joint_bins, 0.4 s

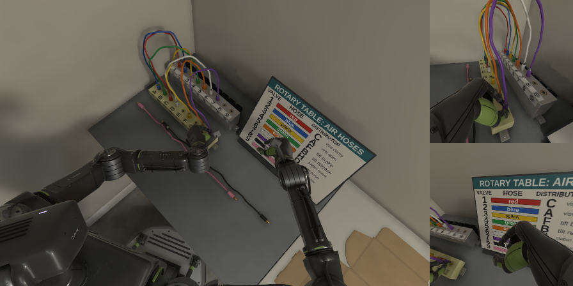R joints 96 71 -103 102 78 -36 79, 558 -293 174, 18 65 -74, 90 -41 -14, 13, tips 15 28 124, 15 66 125, 6 44 74, -10 41 66, -22 39 60. L joints 56 -6 -72 74 -3 -99 140, 582 -75 81, 59 -28 -76, -44 -90 -2, 2, tips 16 -34 124, 16 -57 126, 7 -45 63, -11 -43 56, -23 -42 51. Torso joints 457. Base. Camera 135 -258 1034, 39 14 -91, 35 -93 1

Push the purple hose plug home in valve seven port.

128 128 128 128 128 128 128 33 128 128 128 128 128 128 128 128 128 128 128 128 128 128 128 128 129 129 129 128 128 127 0 128 128 128 128 128 128 128 128 128 128 128 128 128 128 128 128 128 128 128
